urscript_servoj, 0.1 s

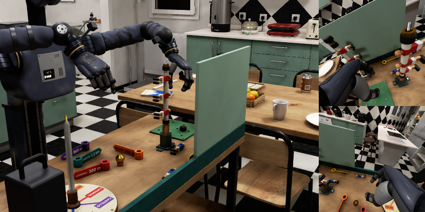R joints 116 50 -99 111 -102 64 -95, 560 -130 293, 7 40 -91, 98 -17 0, 17, tips 15 24 124, 15 70 125, 7 44 74, -10 40 66, -21 39 60. L joints 113 61 -106 107 79 -62 64, 571 256 218, -2 -25 -97, -99 -15 6, 42, tips 15 -18 125, 23 -74 126, 6 -75 125, -10 -40 66, -21 -39 60. Torso joints 657. Base. Camera 1373 -966 600, -56 77 -30, 81 59 0
servoj([2.0214, 0.8705, -1.7202, 1.9454, -1.7720, 1.1133, -1.6497]) # right
rq_move(209) # right
set_thumb([0.015, 0.024, 0.124]) # right
set_index([0.015, 0.070, 0.125]) # right
set_middle([0.007, 0.044, 0.074]) # right
set_ring([-0.010, 0.040, 0.066]) # right
set_little([-0.021, 0.039, 0.060]) # right
servoj([1.9680, 1.0678, -1.8495, 1.8671, 1.3865, -1.0748, 1.1094]) # left
rq_move(143) # left
set_thumb([0.015, -0.018, 0.125]) # left
set_index([0.023, -0.074, 0.126]) # left
set_middle([0.006, -0.075, 0.125]) # left
set_ring([-0.010, -0.040, 0.066]) # left
set_little([-0.021, -0.039, 0.060]) # left
set_torso([0.657])
set_base([0.000, 0.000, 0.0000])

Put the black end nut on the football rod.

servoj([2.0216, 0.8705, -1.7205, 1.9457, -1.7729, 1.1135, -1.6491]) # right
set_index([0.015, 0.069, 0.125]) # right
set_middle([0.007, 0.043, 0.074]) # right
servoj([1.9331, 1.0951, -1.8977, 1.9768, 1.1702, -1.1916, 1.4950]) # left
rq_move(149) # left
set_thumb([0.015, -0.019, 0.125]) # left
set_index([0.023, -0.074, 0.125]) # left
set_middle([0.006, -0.073, 0.125]) # left
set_ring([-0.010, -0.040, 0.067]) # left
set_little([-0.021, -0.039, 0.059]) # left
set_base([0.000, 0.000, -0.0002])
